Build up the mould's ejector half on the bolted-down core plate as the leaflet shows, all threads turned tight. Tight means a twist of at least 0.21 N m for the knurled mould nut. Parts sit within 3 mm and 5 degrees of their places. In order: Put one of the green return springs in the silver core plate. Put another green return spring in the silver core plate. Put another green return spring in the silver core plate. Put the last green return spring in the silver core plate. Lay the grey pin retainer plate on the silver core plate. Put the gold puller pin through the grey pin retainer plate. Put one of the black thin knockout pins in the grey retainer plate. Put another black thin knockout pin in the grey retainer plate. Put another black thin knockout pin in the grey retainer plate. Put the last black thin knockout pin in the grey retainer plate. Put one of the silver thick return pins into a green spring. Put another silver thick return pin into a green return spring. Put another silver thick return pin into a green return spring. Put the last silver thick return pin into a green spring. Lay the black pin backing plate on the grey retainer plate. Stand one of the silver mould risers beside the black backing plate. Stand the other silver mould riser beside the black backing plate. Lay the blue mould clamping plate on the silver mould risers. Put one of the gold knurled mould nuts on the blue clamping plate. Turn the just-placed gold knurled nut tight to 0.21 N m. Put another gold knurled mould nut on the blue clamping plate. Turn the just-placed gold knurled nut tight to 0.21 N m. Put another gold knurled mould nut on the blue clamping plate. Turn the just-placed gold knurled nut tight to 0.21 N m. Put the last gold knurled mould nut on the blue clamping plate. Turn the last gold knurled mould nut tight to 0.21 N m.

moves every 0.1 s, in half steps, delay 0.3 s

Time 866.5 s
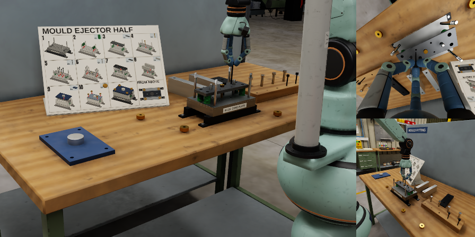C520 R550567587502600500405502530006t500489645i509506645m490506645e592455530

hold
R502504495
R502506487
R501506490
R501504497t500514492m518489488
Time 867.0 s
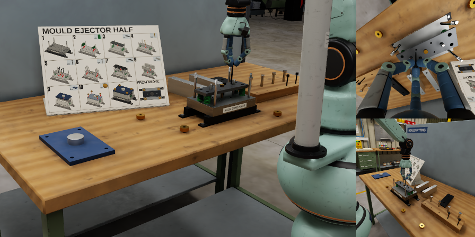C520 R550567587502600500405502530006t500489645i509506645m490506645e592456530

R499504503
R499506503
R498506501
R500506500
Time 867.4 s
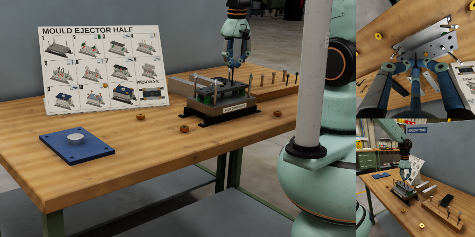C520 R551568585502600500405502530006t500489645i509506645m490506645e592455529

hold
hold
hold
R499512498
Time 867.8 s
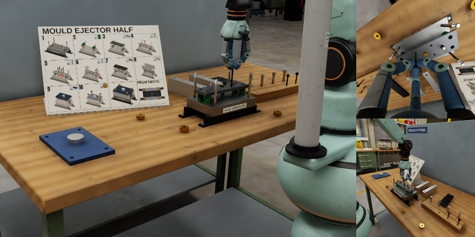C520 R550569586502600500405502530006t500489645i509506645m490506645e591456530

R501526497
R500534500
R500534500
R500528500
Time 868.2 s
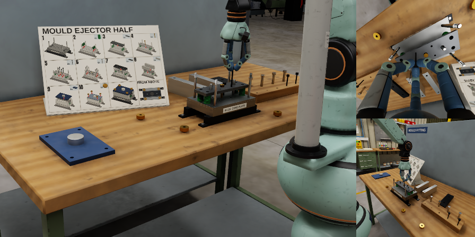C520 R550571586502600500405502530006t500489645i509506645m490506645e591456531

R500522500
R500524500
R500530500
R500526500
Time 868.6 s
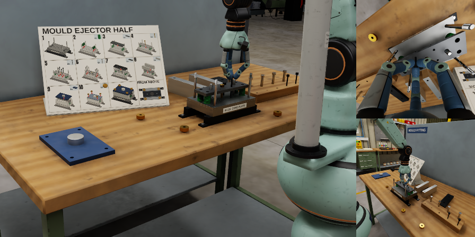C520 R550578586502600499405502530006t500489645i509506645m490506645e588457534

R500516500
R499508498
hold
hold
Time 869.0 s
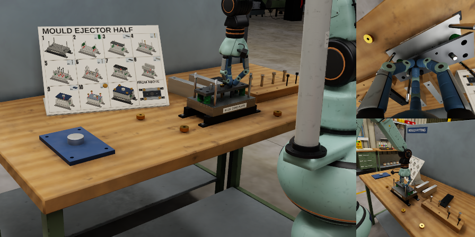C520 R551583586502600499405502530006t500489645i509506645m490506645e586459537

R500502500t500511494i487492492m513492492
Rt500504499i495497498m505497498
Rt500499500i501500500m499500500
Rt500497500i503502500m497502500
Rt500496499i504502499m497502499
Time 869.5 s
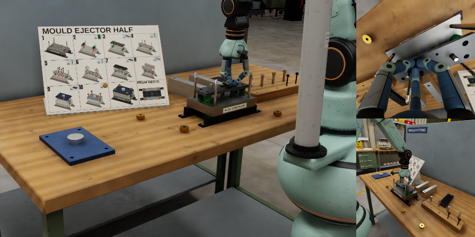C520 R551584586502600500405502530006t500489645i509506645m490506645e585459538

Ri503502500
Rt500498500m499501500
Rt500498501i502501501m498501501
R500494500
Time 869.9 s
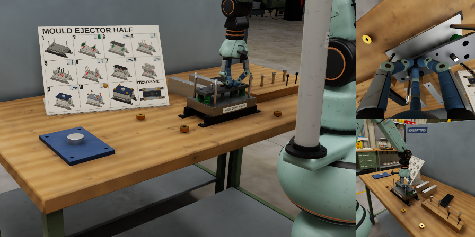C520 R551584586502600500405502530012t500486646i512507645m487507645e585459538

R500472500i503502501
R502452503500502500500t500499500
R516450516500508500500t500498500
R531460531500514500500m499501501
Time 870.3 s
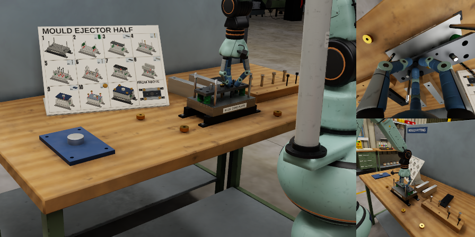C520 R551583586502600499405502530017t500483646i514508646m485508646e586459537

R541474544500516500500
R546488550500516500500m499501501
R553496557500518500500
R561500562502520499500m499500500
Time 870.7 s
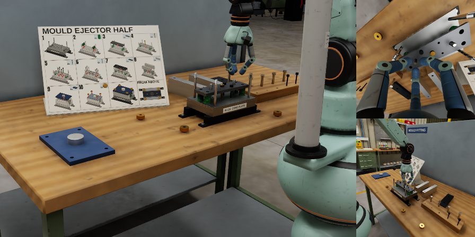C520 R555573590502600500407502537020t500482646i516510646m485509646e590457533

R569500573502524499500
R579502582502526499500
R583502586501528497500
R583502586501528497500
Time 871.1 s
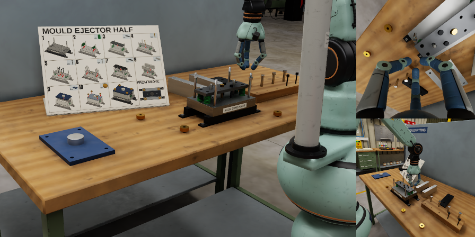C520 R567572603501600499413501550021t500481646i516510646m484509647e593458538

R583502586502528499500
R584504588502528499500
R581504583502528499500
R579502582502526499500
